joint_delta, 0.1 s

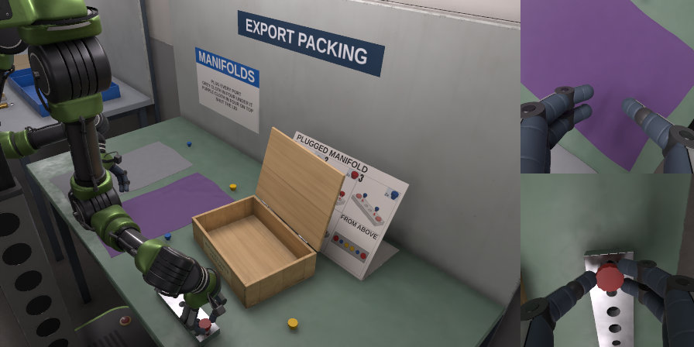R joints 88 -15 116 40 -97 99, 161 -501 48, 0 0 -100, -100 0 0, 21, tips 0 -19 145, 12 19 146, -12 20 146. L joints -24 -36 137 42 -105 56, 214 59 105, 24 -28 -93, -86 -50 -7, 30, tips 0 24 146, 12 -22 146, -12 -23 147. Torso joints 693. Base. Camera -162 -1053 871, 56 63 -54, 75 -66 1

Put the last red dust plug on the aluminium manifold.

R502499490500508492485t500511496i500492497m500490496 L500500500500500500501t500500500i500500500m500500500 B500500500
